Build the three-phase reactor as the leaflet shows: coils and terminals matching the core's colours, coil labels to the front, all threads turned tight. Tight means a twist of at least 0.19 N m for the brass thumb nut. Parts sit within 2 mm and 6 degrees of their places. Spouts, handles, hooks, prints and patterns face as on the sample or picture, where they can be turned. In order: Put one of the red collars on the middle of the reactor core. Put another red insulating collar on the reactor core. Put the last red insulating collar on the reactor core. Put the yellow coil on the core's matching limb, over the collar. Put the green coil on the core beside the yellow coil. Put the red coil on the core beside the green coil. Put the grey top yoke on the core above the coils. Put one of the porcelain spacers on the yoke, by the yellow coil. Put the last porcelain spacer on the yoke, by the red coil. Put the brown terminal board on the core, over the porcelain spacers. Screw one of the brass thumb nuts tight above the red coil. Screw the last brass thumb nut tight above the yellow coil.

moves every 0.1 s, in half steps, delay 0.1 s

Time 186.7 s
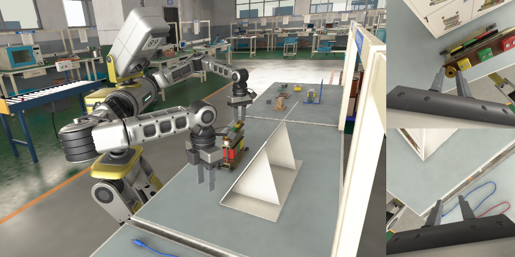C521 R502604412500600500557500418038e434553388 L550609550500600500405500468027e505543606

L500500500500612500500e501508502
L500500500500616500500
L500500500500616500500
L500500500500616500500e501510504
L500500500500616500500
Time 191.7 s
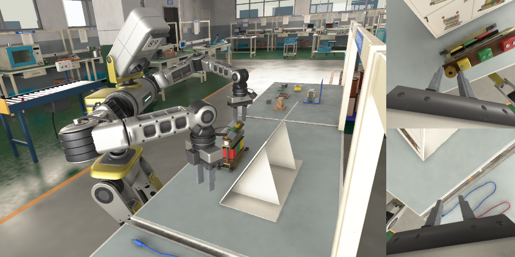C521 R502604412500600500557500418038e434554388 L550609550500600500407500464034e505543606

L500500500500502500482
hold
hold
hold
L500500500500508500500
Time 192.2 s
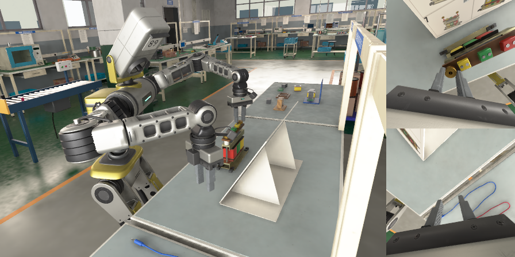C521 R502604412500600500557500418038e434554388 L550609550500600500407500464027e505543606

L500500500500546500500e500500500
L500500500500590500500
L500500500500612500500
L500500500500616500500e501508504
L500500500500616500500
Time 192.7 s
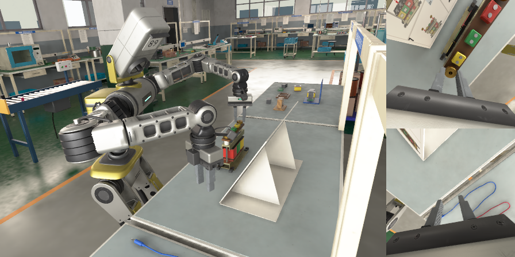C521 R502604412500600500557500418038e434554388 L550609550500600500404500528027e505545606

L500500500500616500500
L500500500500616500500e499510506
L500500500500616500500
L500500500500616500500
L500500500500616500500e501506502
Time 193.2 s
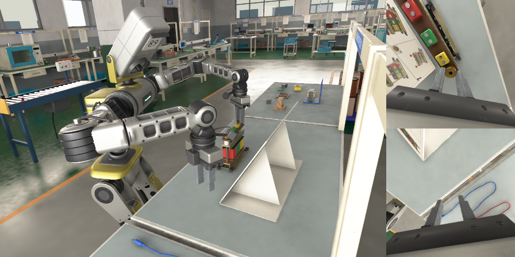C521 R502604412500600500557500418038e434554388 L550609550500600500477500597027e505547607

L500500500500616500500
L500500500500618500500
L500500500500618500500e502506499
L500500500500616500500
L500500500500616500500
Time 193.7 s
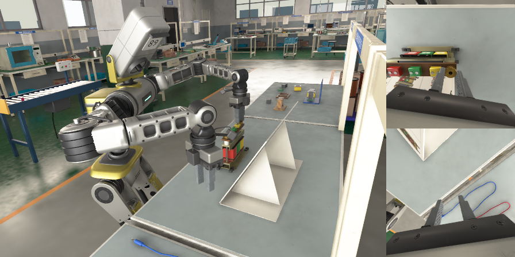C521 R502604412500600500557500418038e434554388 L550609550500600500574500567027e506549607

L500502500500616500500e501508502
L500502500500616500500
L500502500500616500500
L500502500500618500500e500502500
L500502500500618500500
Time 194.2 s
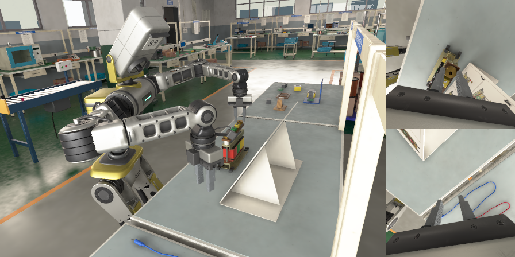C521 R502604412500600500557500418038e434554388 L550609550500600500595500469027e506552608

L500502500502616499500
L500502500500608500510
L500502500500570500508
L500500500500520500500
L500498500500458500500e497490502
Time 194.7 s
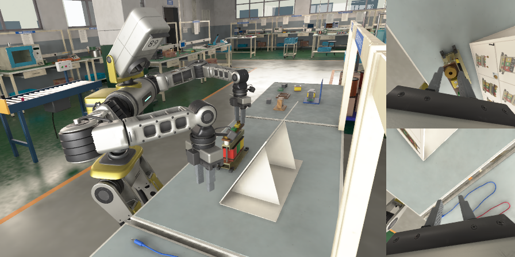C521 R502604412500600500557500418038e434554388 L550609550500600500540500409035e506553608

L500498500500410500500
L500500500500388500500
L499500498500384500500e499492498
L500500500500384500500
L500500500500384500500
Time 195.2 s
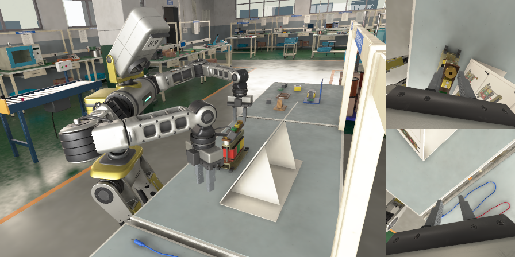C521 R502604412500600500557500418038e434554388 L550609550500600500595500470035e506552608

L500500500500384500500e499490498
L500500500500384500500
L500498500500384500500
L500500500500384500500e499490498
L500500500500382500500
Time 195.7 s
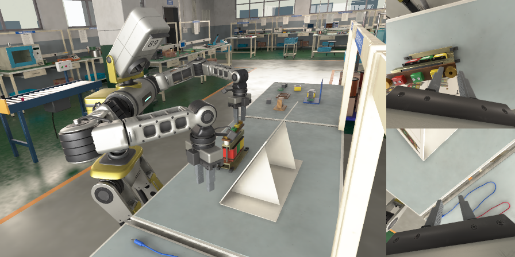C521 R502604412500600500557500418038e434554388 L550609550500600500573500568035e506550607

L500500500500384500500
L500502500500384500500e499492498
L500500500500384500500
L500500500500384500500
L500500500500384500500e499492498
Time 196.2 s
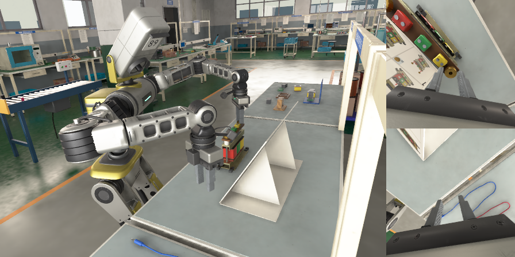C521 R502604412500600500557500418038e434554388 L550609550500600500476500597035e505547607

L500500500500384500500
L500498500500384500500e498486497
L500500500500384500500
L500500500499384498500
L500502500500384500500e496488501
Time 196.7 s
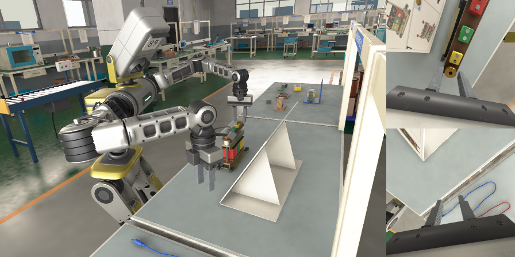C521 R502604412500600500557500418038e434554388 L550609550500600500403500526035e505545606

L500500500500392500500
L502498499500430500500
L500500500
L500500500500496500500
hold
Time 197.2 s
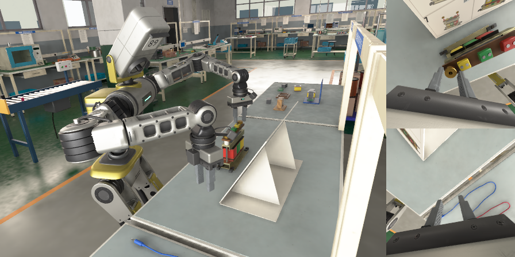C521 R502604412500600500557500418038e434554388 L550609550500600500407500464035e505543606

hold
hold
L498500501500500500482
hold
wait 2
L498500501500508500500
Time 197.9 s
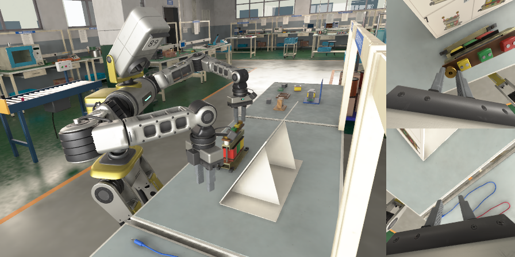C521 R502604412500600500557500418038e434554388 L550609550500600500407500464027e505543606

L498500501500548500500
L498500501500590500500e501506502
L498500501500612500500
L498500501502616499500
L498500501502618499500e501508502
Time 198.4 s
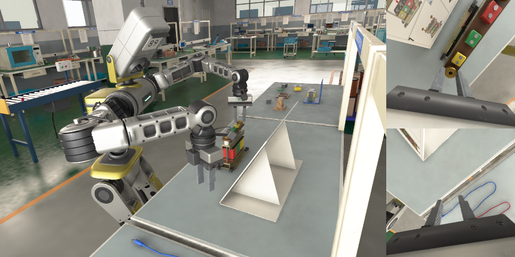C521 R502604412500600500557500418038e434554388 L550609550500600500404500527027e505544606

L500500500500618500500
L500500500500618500500
L500500500500616500500e501506502
L500500500500616500500
L500500500500616500500
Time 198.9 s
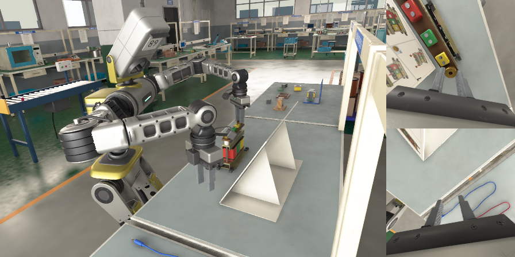C521 R502604412500600500557500418038e434554388 L550609550500600500477500597027e505547607

L500500500500618500500e501508502
L500500500500618500500
L500500500500618500500
L500500500500616500500e503506498
L500500500500616500500
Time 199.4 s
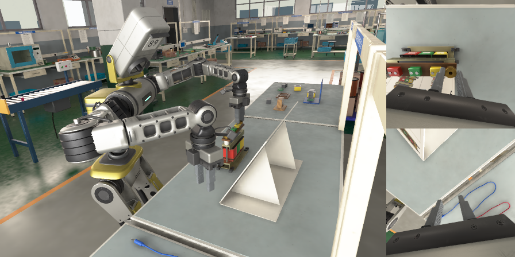C521 R502604412500600500557500418038e434554388 L550609550500600500574500567027e506550607

L500500500502618499500
L500500500502618499500e502506499
L500500500500618500500
L500500500500618500500
L500500500500618500500e502504499
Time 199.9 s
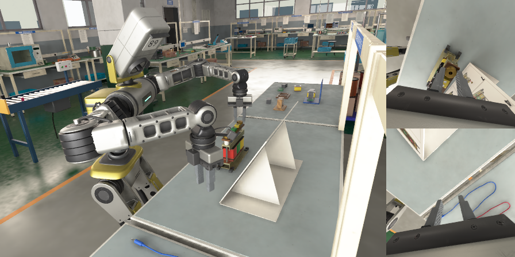C521 R502604412500600500557500418038e434554388 L550609550500600500595500469027e506551608

L500500500500618500500
L500500500500610500510
L498500501500570500507
hold
hold
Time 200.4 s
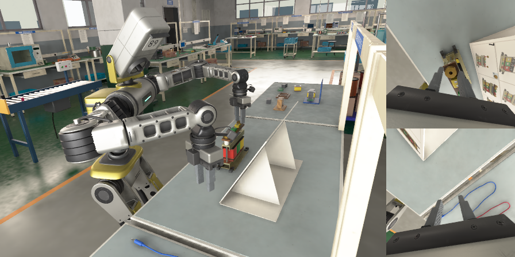C521 R502604412500600500557500418038e434554388 L550609550500600500540500408034e506553608

L500500500500492500500
L500500500500454500500e499488498
L500500500500410500500
L502500499500388500500
L500500500500384500500
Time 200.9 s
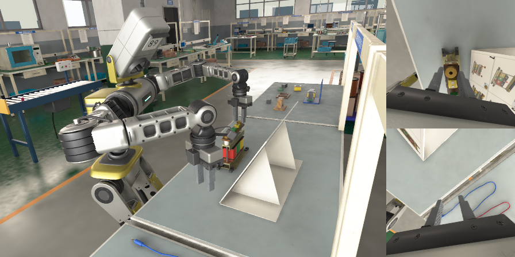C521 R502604412500600500557500418038e434554388 L550609550500600500575500434034e506552608

L500500500500382500500e499490498
L500498500500390500500
L500498500500430500500
L500500500500474500500
hold
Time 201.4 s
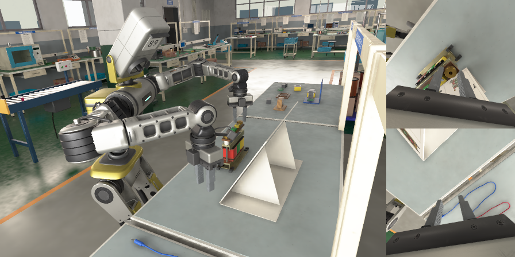C521 R502604412500600500557500418038e434554388 L550609550500600500599500512034e506551607

hold
L500506500500500500500
L500512500
L500514500
L500510500
L500506500
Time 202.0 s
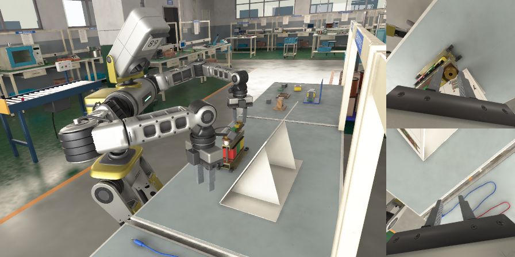C521 R502604412500600500557500418038e434554388 L550611550500600500599500512034e506551607

L500504500500502500482
L500502500500504500500
L500500500500512500500
L500500500500540500500
L500500500500570500500e500500500
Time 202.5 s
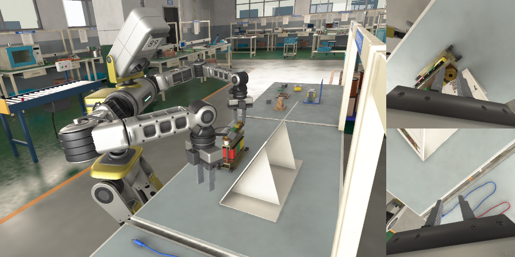C521 R502604412500600500557500418038e434554388 L550612550500600500600500509027e506552607

L500500500500586500500
L500500500500590500500
L500500500500590500500
L500500500500584500500e500500500
L499500498500554500500
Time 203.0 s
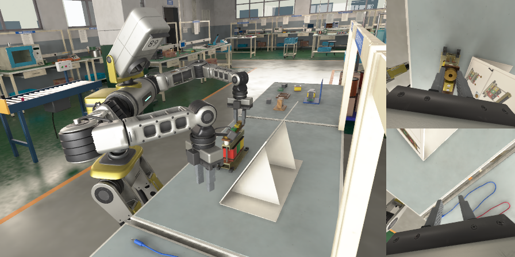C521 R502604412500600500557500418038e434554388 L550612550500600500581500441027e506553608

L499500498500522500500
L500500500500506500500
hold
hold
L500500500500528500500
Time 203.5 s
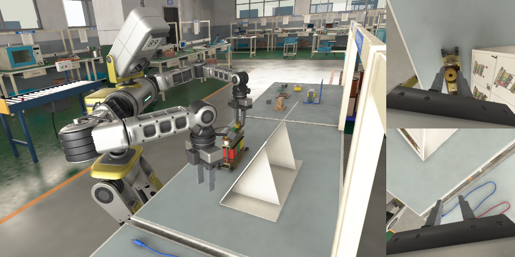C521 R502604412500600500557500418038e434554388 L550612550500600500565500424027e506553608

L500500500500550500500
L500500500500540500500
hold
hold
hold
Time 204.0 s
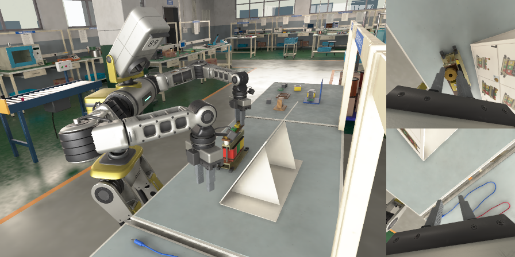C521 R502604412500600500557500418038e434554388 L550612550500600500545500411027e506554608

L500500500500500500510
L500500500500490500508
L500500500500452500500
L500500500500412500500e497490502
L500500500500390500500
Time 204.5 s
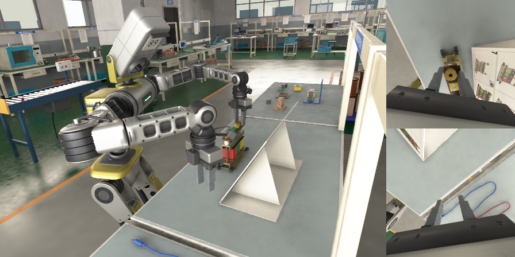C521 R502604412500600500557500418038e434554388 L550612550500600500564500423035e506554608

L500500500500388500500
L500504500500394500500
L500508500500408500500e501494497
L500506500500440500500
L500504500500472500482
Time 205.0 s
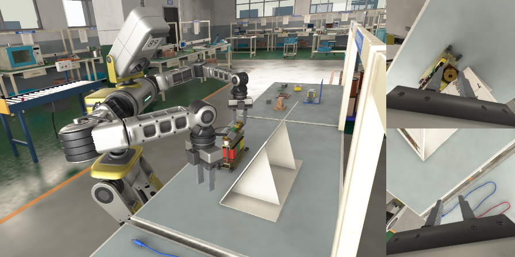C521 R502604412500600500557500418038e434554388 L550613550500600500600500504035e506552607

L499504498500496500500
L499504498500510500500
L499504498500540500500
L500504500500572500500
L498504501500588500500
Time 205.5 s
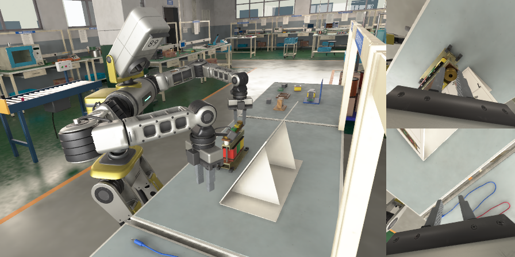C521 R502604412500600500557500418038e434554388 L550613550500600500600500492027e506552607

L499504503500592500500e502504499
L499504503500592500500
L501504504502586499500
L502504503502554499500
L501504502500524500500
